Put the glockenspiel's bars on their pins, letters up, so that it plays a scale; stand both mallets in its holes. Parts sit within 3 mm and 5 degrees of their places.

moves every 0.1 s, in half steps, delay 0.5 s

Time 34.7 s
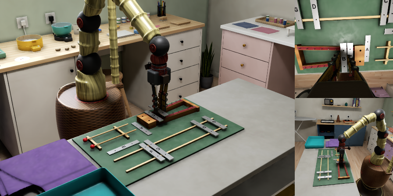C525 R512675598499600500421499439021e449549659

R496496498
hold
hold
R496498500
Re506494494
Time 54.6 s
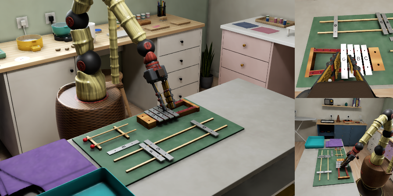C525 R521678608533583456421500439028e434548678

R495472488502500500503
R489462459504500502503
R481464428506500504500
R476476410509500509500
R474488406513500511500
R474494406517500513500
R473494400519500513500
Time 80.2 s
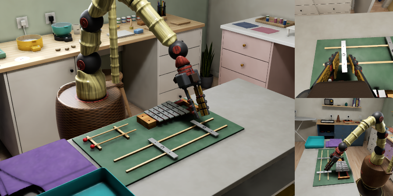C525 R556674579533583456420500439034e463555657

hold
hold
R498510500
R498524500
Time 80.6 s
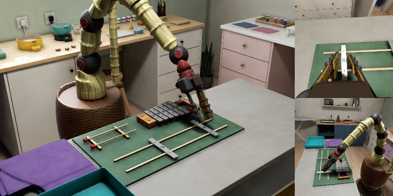C525 R558676577536581454421501439034e464556656

R498536500
R498534500
R498522502
R498510502
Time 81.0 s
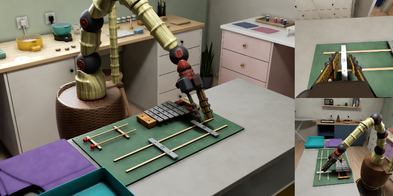C525 R558676577535581454420500439034e464556657

hold
hold
hold
R498496500500500500479
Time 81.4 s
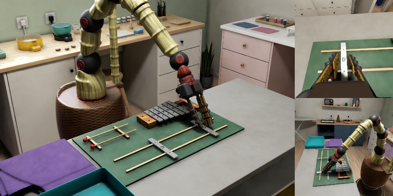C525 R558684577535581454420500439034e467560655

R498498500
hold
hold
hold
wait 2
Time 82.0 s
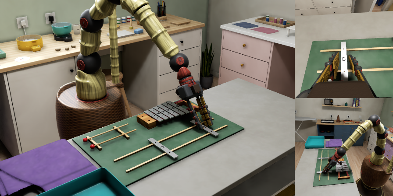C525 R558684577535581454421500439034e467560654

hold
hold
hold
hold
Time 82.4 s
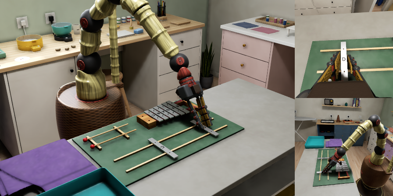C525 R558684577535581454421500439022e467560654

hold
hold
hold
R496482504
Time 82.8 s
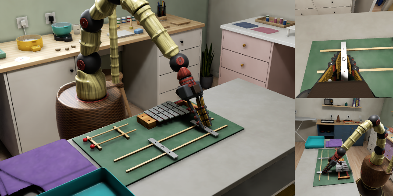C525 R558684577535581454421500439021e467560654

R493464510
R484444533
R472440558
R460452585
R453472599
R450492607
R450498607
R453502605e451488543
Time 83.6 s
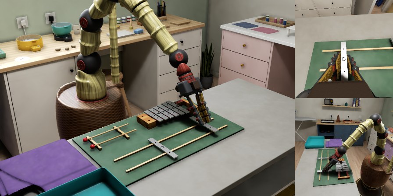C525 R556677581536581454421500439021e461555660

R453504597e457490539
R462510580
R472514560
R484512535
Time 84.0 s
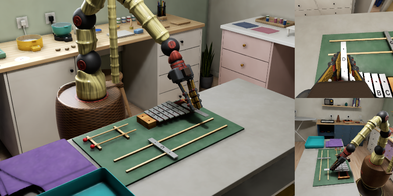C525 R549672597536581453420500439021e451552669

R491510517
R496504504502500500500
hold
R498496500
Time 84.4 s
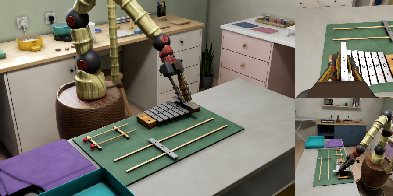C525 R539673618536581453420500439021e439550679

hold
hold
R496498502
R496500504
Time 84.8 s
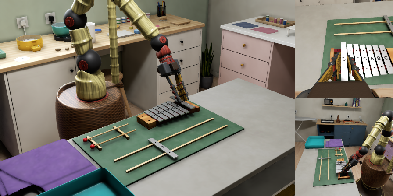C525 R538676621535582454420500439021e439550679

R496502504
R498500502
R500500498
R500500496
hold
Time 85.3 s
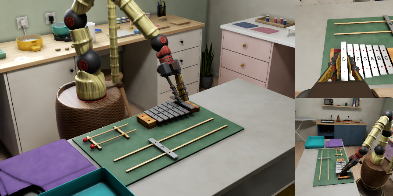C525 R538676621535582454420500439021e439550679

R498500500
R496502502
R496504502
hold
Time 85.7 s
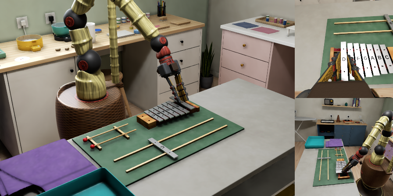C525 R538677621535582454420500439021e440551679

R498500500
R498498500
hold
hold
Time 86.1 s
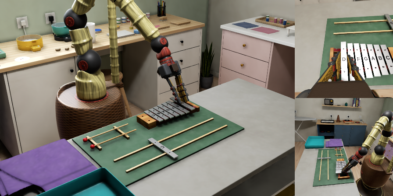C525 R538677621535582454420500439021e440551679

R496496502500500500510
R496496502500500500507
hold
R498496500
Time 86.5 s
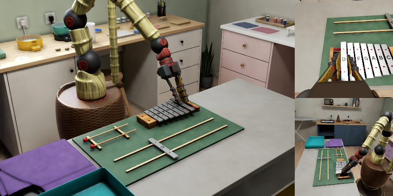C525 R538678621535582454420500439021e440551679

hold
hold
hold
hold
R496484496500500500506
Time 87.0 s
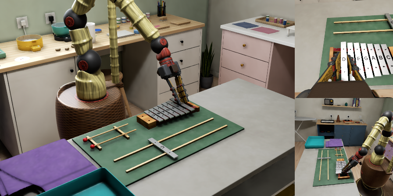C525 R538678621535582454420500439025e440551679

R493468485
R483458455500500502500
R473462424502502504500
R467476399504502506500
R466488389505502508500
R462494387507502509500
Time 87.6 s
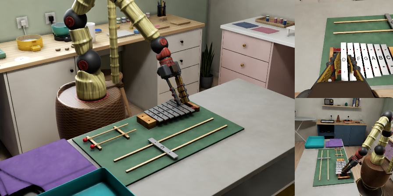C525 R538678621535582454420500439028e440551679

R462494387508502507500
R462494387506502504500
R462496387
R462496387500500500500
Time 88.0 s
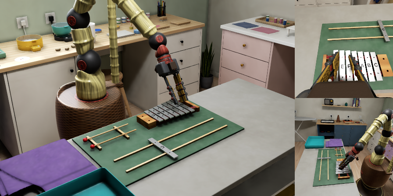C525 R534671608533583455420499440034e439547676

R462496387498498496500
R462494387496498494500
R462496387492500493500
R463502393490500495500
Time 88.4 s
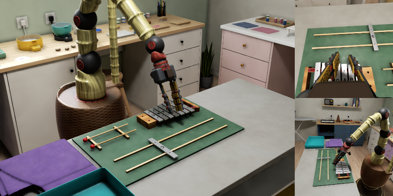C525 R527671585528587460420499441034e444546667

R467512401490500495500
R473524426
R481532453
R491526479496502500500
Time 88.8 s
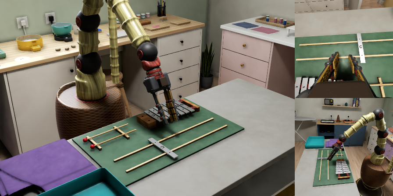C525 R520671562531587461420501440034e446548656

R496516494
R498504502498500500500
hold
hold
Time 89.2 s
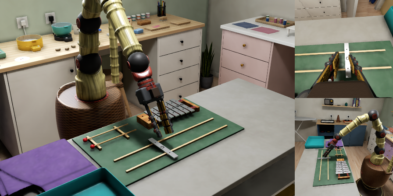C525 R514674541534584457420501440034e448554643

hold
hold
hold
R500496502
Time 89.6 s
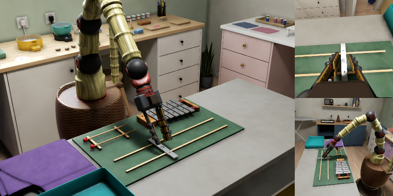C525 R513678540533583456420500440034e448555641

hold
R500498502
R498498502
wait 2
R498506502
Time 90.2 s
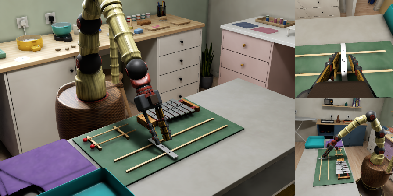C525 R513678540533583456420500440034e448555642

R498516502500498500500
R498526502
R498524502
R498516502
R500506502
